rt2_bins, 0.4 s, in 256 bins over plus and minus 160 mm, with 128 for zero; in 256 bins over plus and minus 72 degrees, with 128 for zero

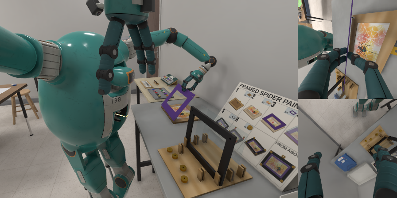R 370 -286 1195, 0 0 -100, 0 100 0, 126, tips 0 -75 146, 12 74 147, -12 74 147. L 314 469 928, -53 -42 -74, 56 49 -67, 0, tips 0 6 145, 12 -7 147, -12 -8 146. Base. Camera 529 -545 1264, -39 84 -37, 91 42 -1

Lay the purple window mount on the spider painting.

0 128 128 128 128 128 128 0 128 128 128 128 128 128 128 128 128 141 138 114 128 128 128 255 128 128 128 128 128 128 128 128 128 128 128 128
